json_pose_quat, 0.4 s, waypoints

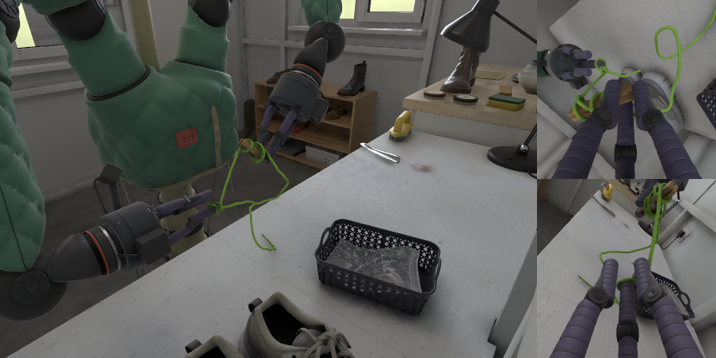R 490 -233 160, 2 100 -1, 35 0 94, 18. L 497 -97 202, 0 -71 -71, 0 71 -71, 14. Camera 877 -496 440, -60 65 -47, 74 67 -2
{"right": {"position": [0.490, -0.233, 0.160], "rotation": [0.119, -0.134, -0.698, -0.693], "gripper": 0.018}, "left": {"position": [0.497, -0.097, 0.202], "rotation": [0.001, -0.001, -0.924, 0.383], "gripper": 0.014}}

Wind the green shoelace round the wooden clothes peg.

{"right": {"position": [0.489, -0.250, 0.150], "rotation": [0.124, -0.128, -0.665, -0.725]}, "left": {"position": [0.497, -0.096, 0.202], "gripper": 0.000}}
